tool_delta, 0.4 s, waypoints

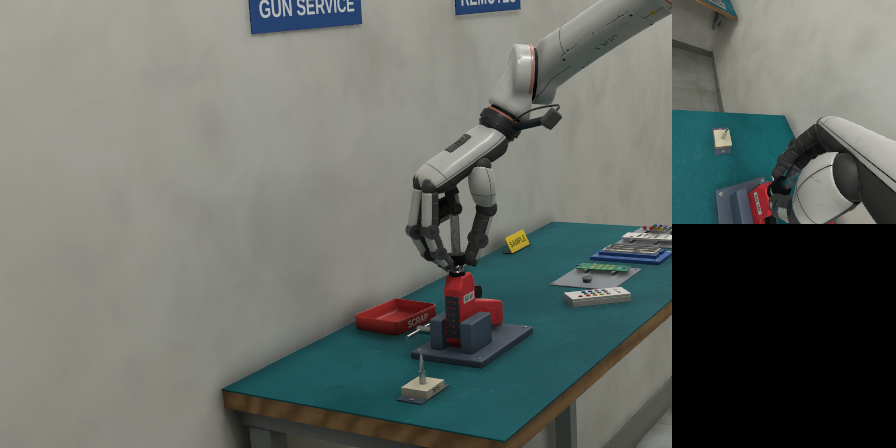R 156 370 1550, 0 100 0, -98 0 -18, 19, tips 19 46 176, 33 86 177, 9 87 178, -14 60 80, -31 60 72. Base. Camera 1305, -1 20 98, 100 7 0

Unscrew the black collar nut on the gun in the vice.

R500500498500501421485t502519494i499493498m500490496r500500500l501499501 B500500500
